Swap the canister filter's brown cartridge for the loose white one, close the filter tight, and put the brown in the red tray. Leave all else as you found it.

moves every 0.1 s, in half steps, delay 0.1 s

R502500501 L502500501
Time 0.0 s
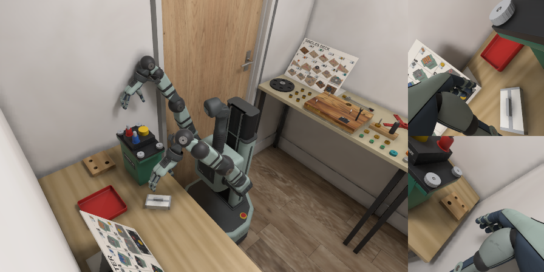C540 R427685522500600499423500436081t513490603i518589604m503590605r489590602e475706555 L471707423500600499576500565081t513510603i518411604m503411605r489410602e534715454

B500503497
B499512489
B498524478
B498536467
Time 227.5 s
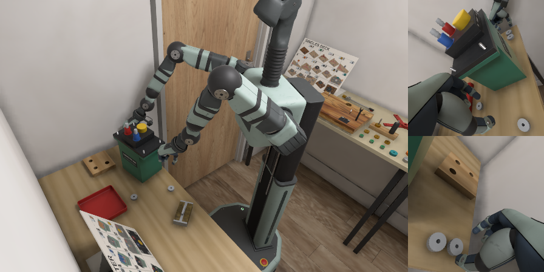C540 R420730514500600500404500471028t512512605i512567605m505537562r492534556e480623532 L475703442500600501598500478023t513485604i513436605m505464562r491466556e520590411

L511600490500482502500
L510596492500482502500
L510578494500484500500
L507554496500490500500e478558498
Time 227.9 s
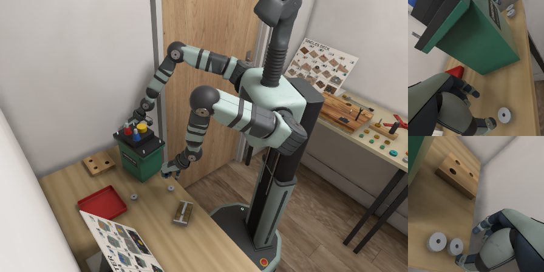C540 R420730514500600500404500472028t512512605i512567605m505537562r492534556e480622532 L477725440500600501600500492026t513487604i513434605m505464562r491466556e508608416

L505528495e488536491
L505510497500498502500e495514495
Le499504498
L502498499
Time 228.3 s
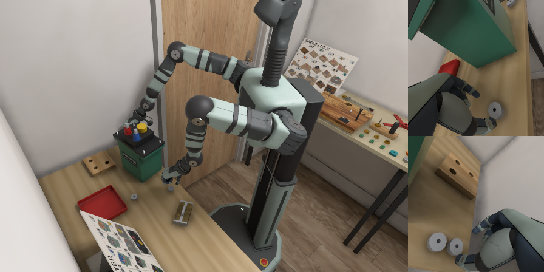C540 R420730514500600500404500472028t512512605i512567605m505537562r492534556e480622532 L477731439500600501600500496026t513487604i513434605m505464562r491466556e505616416

hold
R502504499 L502506499
R505516497 L502516499
R505526497 L502526499
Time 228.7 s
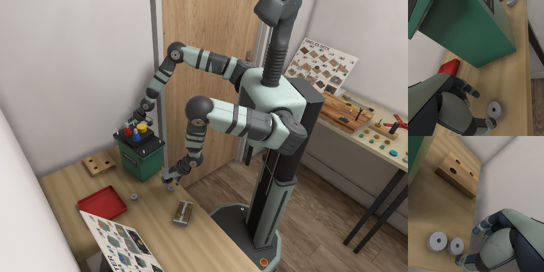C540 R420731514500600500404500472028t512512605i512567605m505537562r492534556e479623532 L477732439500600500600500496026t513487604i513434605m505464562r491466556e505617416

R504532499 L500532500
R504530499 L502532500
R504524499 L502524500e494528490
R502512499 L502514499e496522483
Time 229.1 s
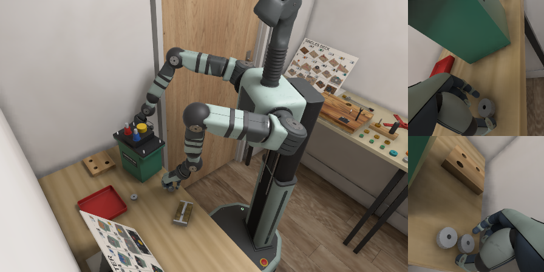C540 R420738514500600500404500471028t512512605i512567605m505537562r492534556e478629531 L477739439500600500600500496026t513487604i513434605m505464562r491466556e504623417

hold
hold
hold
hold
hold
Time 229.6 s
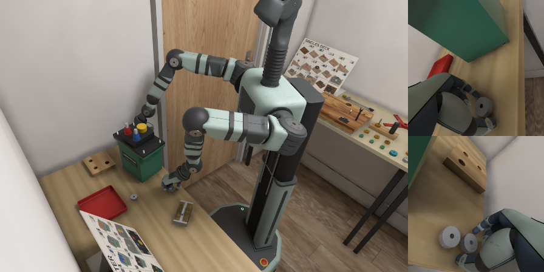C540 R420739514500600500404500471028t512512605i512567605m505537562r492534556e478630530 L477740439500600500600500496026t513487604i513434605m505464562r491466556e503626414

hold
hold
L502498500
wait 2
Lt500499500
Rt500504500i500496500 Lt500496500i500503500
Rt500507500i500493500 Lt500493500i500507500
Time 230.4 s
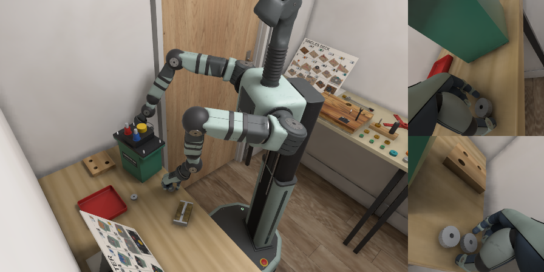C540 R420739514500600500404500472027t512512605i512567605m505537562r492534556e478630530 L477740440500600500600500496026t513487604i513434605m505464562r491466556e503626415

Rt500511500i500490500 Lt500495500i500510500
Rt500504500i500496500r500500499 Lt500496500i500504500
Rt501508499i501492499m500500498r500500498 Lt500497500i500504500
Rt500501500i500498500m500500501r500500499 Lt500497500i500503500
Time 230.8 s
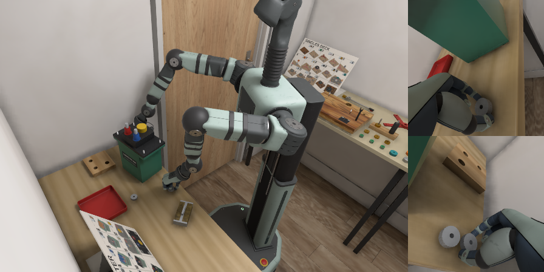C540 R420739514500600500404500472015t513520605i513559605m505537562r492534555e478630530 L477740440500600500600500496016t513481604i513442605m505464562r491466556e503626415

Rt500499500i500499500 Lt500496500
Rt500504499i500496499m500500501 Lt500498500
Rt500508498i501492498m500500497r500500498 Lt500494499i500506499m500500498r500500498
Ri501492498m500500497 Lt500493498i501508498m500500497
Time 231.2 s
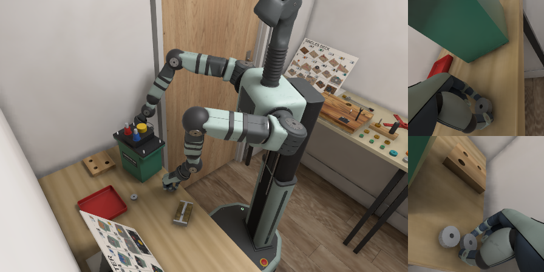C540 R420739514500600500404500472013t513521604i513557605m506537562r492534555e478630530 L477740440500600500600500496013t513479605i513443605m505464562r491466556e503626415

R502486499t501508498i501492498m500500497r500500498 L502488499t500491498i501509498r500500497
R504468499500498500500m500500497r500500498 L502472499m500500497
R508442492500490500500r500500498 L499446504500496500500m500500497r500500498
R511416482500480500500i501492498m500500497r500500498 L497424512500492500500r500500498
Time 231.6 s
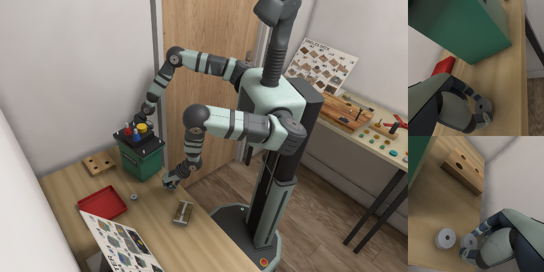C540 R421735514500600500405500470012t513522604i513556605m506537558r492534552e479628531 L476736440500600500600500496012t512478604i513444605m505464559r491466553e504623414

R514400477500472500500 L494410517500490500500t501491498m500500497r500500498
R517396475500468500500m500500497r500500498 L491402520500490500500
R517396473500468500500 L491400520500488500500m500500497r500500498
R516394471500468500500 L491400518500488500500
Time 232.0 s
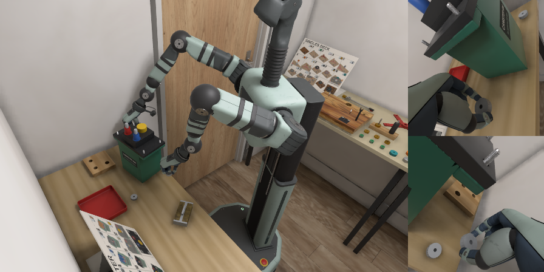C540 R423713509499600500413499450012t513522604i513556605m506537555r492534550e483611532 L474715444500600501600500504012t512478604i513444605m506463555r491466551e509607417

R516394471500466498500t500507499m500501498r500501498 L491400520500488500500
R515394473502466499500 L491400520500488500500m500499499r500499498
R515396473500468500500 L488402522500488500500
R518396471500468500500 L487406528500488500500
